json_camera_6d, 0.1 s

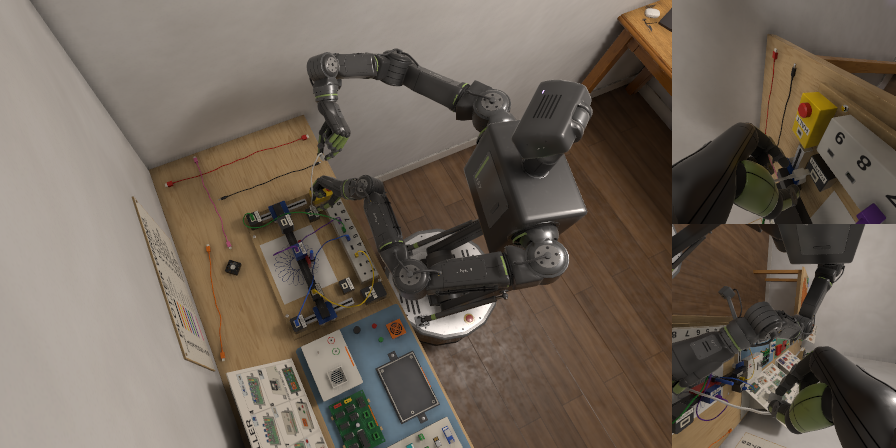R -32 -189 1256, -46 82 34, 82 54 -19, 0, tips 19 36 124, 18 57 125, 7 45 63, -10 43 56, -22 42 51. L -60 -67 1471, -62 60 51, 41 80 -44, 13, tips 15 -27 124, 16 -67 126, 6 -44 75, -10 -40 66, -21 -39 60. Base. Camera 1424, 3 -38 -92
{"right": {"position": [-0.032, -0.189, 1.256], "rotation": [0.339, -0.193, 0.921, 0.823, 0.536, -0.191], "gripper": 0.000, "thumb": [0.019, 0.036, 0.124], "index": [0.018, 0.057, 0.125], "middle": [0.007, 0.045, 0.063], "ring": [-0.010, 0.043, 0.056], "little": [-0.022, 0.042, 0.051]}, "left": {"position": [-0.060, -0.067, 1.471], "rotation": [0.666, 0.064, 0.744, 0.413, 0.799, -0.438], "gripper": 0.013, "thumb": [0.015, -0.027, 0.124], "index": [0.016, -0.067, 0.126], "middle": [0.006, -0.044, 0.075], "ring": [-0.010, -0.040, 0.066], "little": [-0.021, -0.039, 0.060]}, "base": [0.000, 0.000, 0.000]}

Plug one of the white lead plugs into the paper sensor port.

{"right": {"position": [-0.032, -0.189, 1.256], "rotation": [0.339, -0.193, 0.921, 0.823, 0.536, -0.191], "gripper": 0.000, "thumb": [0.021, 0.059, 0.115], "index": [0.021, 0.035, 0.114], "middle": [0.007, 0.045, 0.063], "ring": [-0.011, 0.043, 0.056], "little": [-0.022, 0.042, 0.051]}, "left": {"position": [-0.061, -0.070, 1.474], "rotation": [0.638, 0.034, 0.769, 0.414, 0.827, -0.380], "gripper": 0.014, "thumb": [0.015, -0.027, 0.125], "index": [0.015, -0.068, 0.126], "middle": [0.006, -0.044, 0.075], "ring": [-0.010, -0.040, 0.066], "little": [-0.021, -0.039, 0.060]}, "base": [0.000, 0.000, 0.000]}
